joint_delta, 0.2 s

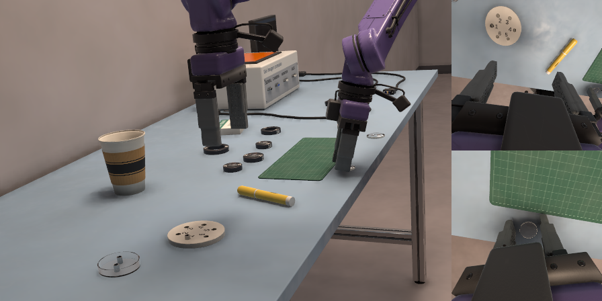R joints 139 2 54 106 -41 -56 76, 432 53 20, 23 8 -97, 34 -94 0, 42. L joints 156 10 -4 83 17 -87 20, 538 332 155, 0 0 -100, 0 -100 0, 94. Torso joints 570. Camera 122 1191 380, 42 -87 -26, -91 -41 -10

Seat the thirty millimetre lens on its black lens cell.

R500499500499500500500496
